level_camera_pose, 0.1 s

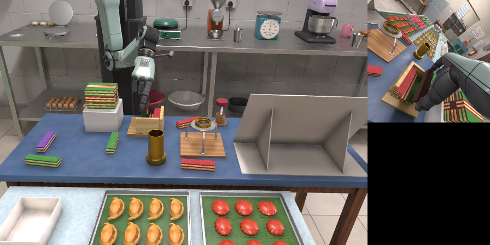R -138 479 1069, -13 99 -11, 0 -11 -99, 73, tips 20 -7 149, 20 116 150, 8 54 76, -13 52 68. Base. Camera 602, 2 47 88, 100 -3 0
R466620517487599489500489401073t500500500i500500500m500500500r500500500 B500500500

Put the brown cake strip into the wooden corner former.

R468623521485599498501498400058t500518502i501483502
